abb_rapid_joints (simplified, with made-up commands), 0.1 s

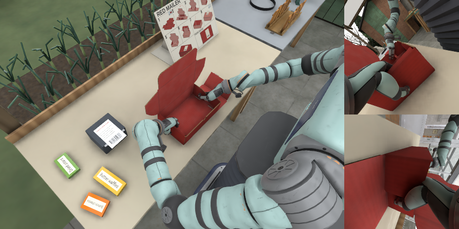R joints 19 44 -50 107 24 -28 -30, 444 -122 36, 77 -2 -64, 4 100 1, 0, tips 13 33 104, 18 42 105, 4 43 105. L joints 30 33 -33 82 110 -79 -50, 430 117 32, -1 -20 -98, 4 98 -20, 18, tips 13 -27 102, 18 -58 105, 4 -59 105. Torso joints 305. Base. Camera 166 457 829, 33 -42 -84, -76 -65 3
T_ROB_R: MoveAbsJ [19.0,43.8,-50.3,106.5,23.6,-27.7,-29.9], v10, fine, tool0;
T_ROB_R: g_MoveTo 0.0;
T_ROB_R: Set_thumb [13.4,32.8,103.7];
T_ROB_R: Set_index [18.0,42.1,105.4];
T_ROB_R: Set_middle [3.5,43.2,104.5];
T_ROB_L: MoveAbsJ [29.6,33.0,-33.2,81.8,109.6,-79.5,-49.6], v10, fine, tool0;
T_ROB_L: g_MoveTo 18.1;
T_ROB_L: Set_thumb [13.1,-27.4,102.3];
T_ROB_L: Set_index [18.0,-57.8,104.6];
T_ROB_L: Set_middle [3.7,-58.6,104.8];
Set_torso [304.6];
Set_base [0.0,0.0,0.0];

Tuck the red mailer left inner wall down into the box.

T_ROB_R: MoveAbsJ [18.3,43.2,-50.0,105.7,22.2,-26.8,-30.5], v40, fine, tool0;
T_ROB_R: g_MoveTo 0.2;
T_ROB_R: Set_thumb [20.3,58.4,90.8];
T_ROB_R: Set_index [15.8,23.4,95.3];
T_ROB_R: Set_middle [3.7,36.7,101.1];
T_ROB_L: MoveAbsJ [27.5,31.8,-29.3,78.1,117.3,-80.6,-57.7], v200, fine, tool0;
T_ROB_L: g_MoveTo 2.0;
T_ROB_L: Set_thumb [14.1,-36.0,100.8];
T_ROB_L: Set_index [16.9,-43.3,101.2];
T_ROB_L: Set_middle [3.7,-51.1,102.8];
Set_base [0.0,0.2,0.0];
